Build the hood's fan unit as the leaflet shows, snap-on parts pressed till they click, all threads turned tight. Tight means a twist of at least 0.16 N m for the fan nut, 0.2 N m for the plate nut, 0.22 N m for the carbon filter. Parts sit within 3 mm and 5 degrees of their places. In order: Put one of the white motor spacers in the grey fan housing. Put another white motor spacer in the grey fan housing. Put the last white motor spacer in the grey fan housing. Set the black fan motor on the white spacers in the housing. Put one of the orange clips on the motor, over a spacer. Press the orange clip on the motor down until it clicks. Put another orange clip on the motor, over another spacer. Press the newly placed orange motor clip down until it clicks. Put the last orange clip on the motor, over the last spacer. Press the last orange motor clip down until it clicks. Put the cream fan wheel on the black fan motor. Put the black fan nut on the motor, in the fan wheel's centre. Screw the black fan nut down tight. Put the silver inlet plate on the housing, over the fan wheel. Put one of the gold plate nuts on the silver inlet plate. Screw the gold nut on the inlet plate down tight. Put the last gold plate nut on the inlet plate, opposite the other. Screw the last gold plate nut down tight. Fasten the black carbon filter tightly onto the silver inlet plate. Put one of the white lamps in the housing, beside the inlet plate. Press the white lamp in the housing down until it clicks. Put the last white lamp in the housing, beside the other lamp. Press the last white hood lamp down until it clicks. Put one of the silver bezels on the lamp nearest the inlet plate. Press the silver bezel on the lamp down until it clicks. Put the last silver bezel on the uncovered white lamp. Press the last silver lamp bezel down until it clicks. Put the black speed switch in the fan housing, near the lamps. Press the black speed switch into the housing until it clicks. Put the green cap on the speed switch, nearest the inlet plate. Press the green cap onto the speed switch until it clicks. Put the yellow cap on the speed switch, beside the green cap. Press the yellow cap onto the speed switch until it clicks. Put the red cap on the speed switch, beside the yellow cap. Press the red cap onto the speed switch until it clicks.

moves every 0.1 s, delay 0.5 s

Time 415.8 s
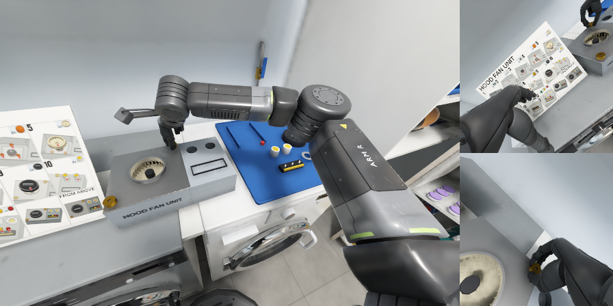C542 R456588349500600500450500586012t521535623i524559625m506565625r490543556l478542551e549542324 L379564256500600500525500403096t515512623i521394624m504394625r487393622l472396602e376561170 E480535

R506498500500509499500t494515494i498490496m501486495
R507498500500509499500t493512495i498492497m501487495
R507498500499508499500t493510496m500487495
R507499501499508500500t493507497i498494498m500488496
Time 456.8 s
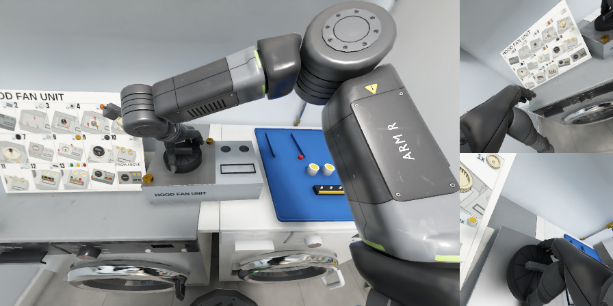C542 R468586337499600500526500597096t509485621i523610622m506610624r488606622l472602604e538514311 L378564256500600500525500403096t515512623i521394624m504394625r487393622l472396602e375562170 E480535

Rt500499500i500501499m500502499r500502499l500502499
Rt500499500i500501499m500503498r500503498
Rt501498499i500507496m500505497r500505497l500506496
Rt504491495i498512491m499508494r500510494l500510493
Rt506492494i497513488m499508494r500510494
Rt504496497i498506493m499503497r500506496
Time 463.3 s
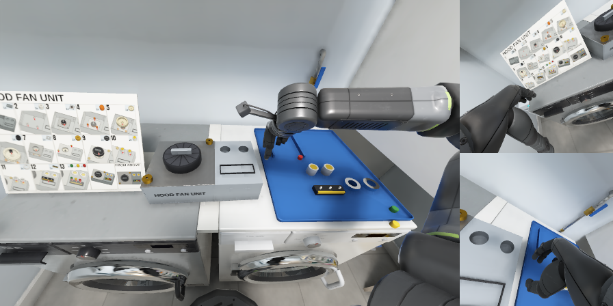C542 R543586344499600501527500596044t515518625i523576625m506576625r490540566l478539559e611532296 L378565256500600500525500403096t515512623i521394624m504394625r487393622l472396602e375562170 E480535

R550510505500508499500
R540508504500506500500
R526507503500505500500
R514508502
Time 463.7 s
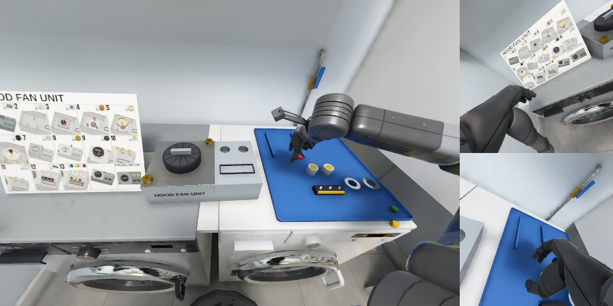C542 R564590346499600500538500592044t515518625i523577625m506576625r490541566l478539560e624549284 L378564256500600500525500403096t515512623i521394624m504394625r487393622l472396602e375562170 E480535

R505507501
R501505501
R500503501
hold
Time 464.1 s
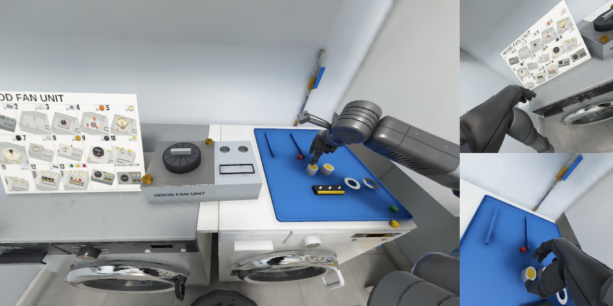C542 R580594347499600500546500589044t515518625i523577625m506576625r490541566l478539560e629559275 L378564256500600500525500403096t515512623i521394624m504394625r487393622l472396602e375562170 E480535

hold
hold
hold
hold
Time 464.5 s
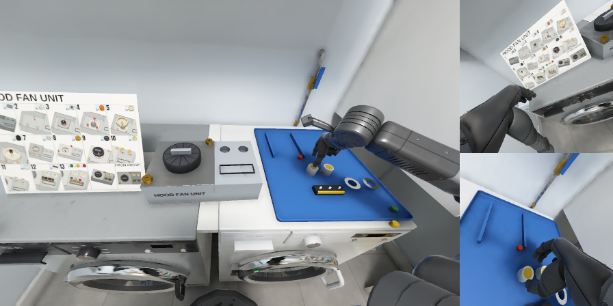C542 R582596347500600500547500588044t515518625i523577625m506576625r490541566l478539560e630560274 L378564256500600500525500403096t515512623i521394624m504394625r487393622l472396602e375562170 E480535

R498500500
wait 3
R501504500
R503509499
R503515498
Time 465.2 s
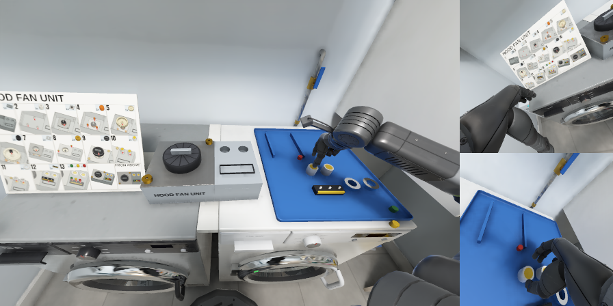C542 R582597347500600500547500588044t515518625i523577625m506576625r490541566l478539560e630560274 L378564256500600500525500403096t515512623i521394624m504394625r487393622l472396602e375562170 E480535

R502517499
R501515500
R500511500t500504500i500498500m500498500
R500506501t500506500i500495500m500495500
R499504501t500506500
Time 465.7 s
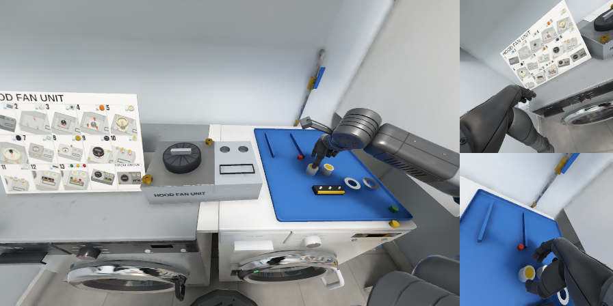C542 R582599347500600500547500588044t515518625i523577625m506576625r490541566l478539560e630561273 L378564256500600500525500403096t515512623i521394624m504394625r487393622l472396602e375562170 E480535

R500502501t500505500i500495500m500495500
Rt500505500i500495500m500495500
R500500500t500500499i500495500m500501500
Ri500495500m500501500
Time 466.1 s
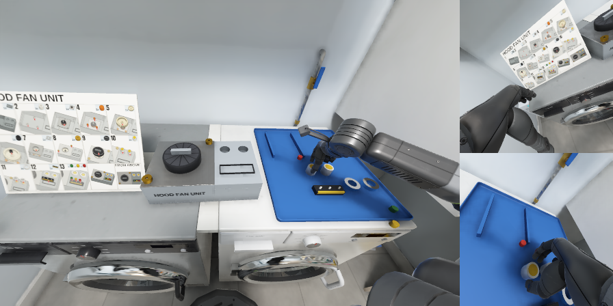C542 R583604347500600500547500588041t515520625i523575625m506575625r490541566l478539560e630562272 L378564256500600500525500403096t515512623i521394624m504394625r487393622l472396602e375562170 E480535

Rt500505499i500499500m500498499
Rt501510498i500499499m500495499r500500498l501500498
Rt501508499i500500499m500497499r500500497
Ri500498499m500497499r500500497l501500497
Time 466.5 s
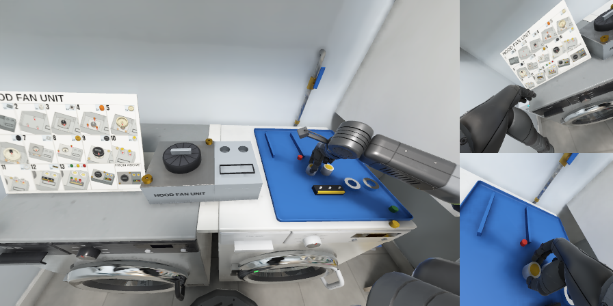C542 R583605347500600500547500588031t515524625i523569625m506570626r490541566l478539560e630562272 L378564256500600500525500403096t515512623i521394624m504394625r487393622l472396602e375562170 E480535

Rt500507499m500496499r500500497
R500495501i499497500r500500497l500500498
R500487500r500500497l500500498
R498478501r500500497l500501498
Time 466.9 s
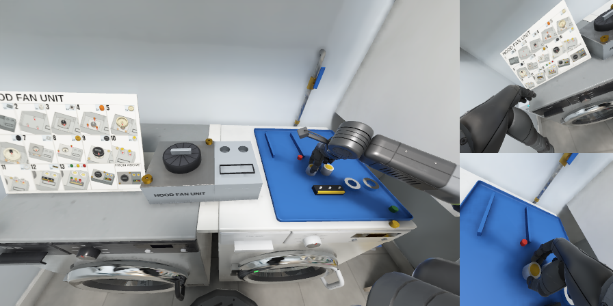C542 R582605347500600500547500588030t515525624i524569625m506570625r490541565l479539559e630562272 L378564256500600500525500403096t515512623i521394624m504394625r487393622l472396602e375562170 E480535

R494473501i500496499r500501498l500501498
R486474502r500501498
R477478502t501508499m500495499l500501498
R466483503r499501499
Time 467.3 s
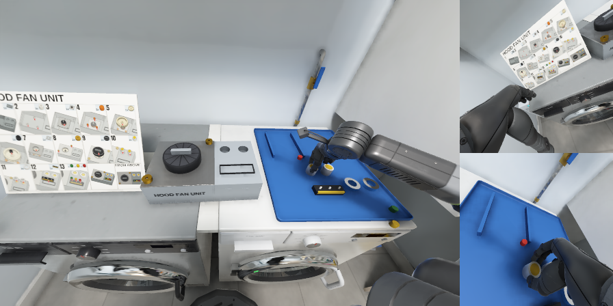C542 R583604347500600500547500588029t515526624i524569625m506571625r490540561l479539556e630562272 L378564256500600500525500403096t515512623i521394624m504394625r487393622l472396602e375562170 E480535

R455485504
R446485505e471460541
R443484505t500509498r500501499e465457541
R442483505
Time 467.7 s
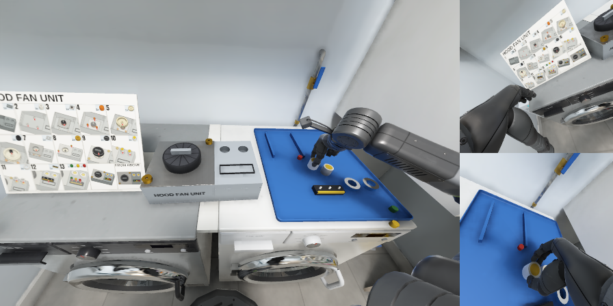C542 R579595347500600500547500588029t515525624i524568625m506570625r490541559l478540553e628557277 L378564256500600500525500403096t515512623i521394624m504394625r487393622l472396602e375562170 E480535

R442483504r500501498l500501499
R443484504t501509498
R443484505
R443484505e448473526
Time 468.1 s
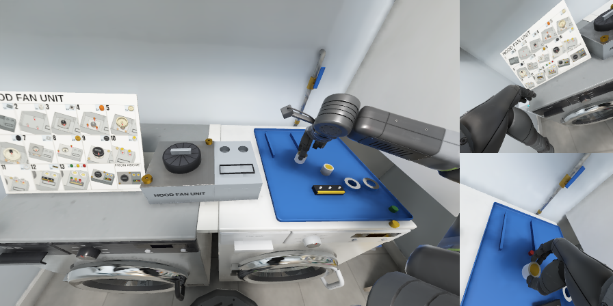C542 R562589348500600500547500588029t515525625i524568625m507570625r490542558l478541552e618543291 L378564256500600500525500403096t515512623i521394624m504394625r487393622l472396602e375562170 E480535

R443484505e445475522
R444483504e446479518
R444484504e446483515
R450486504
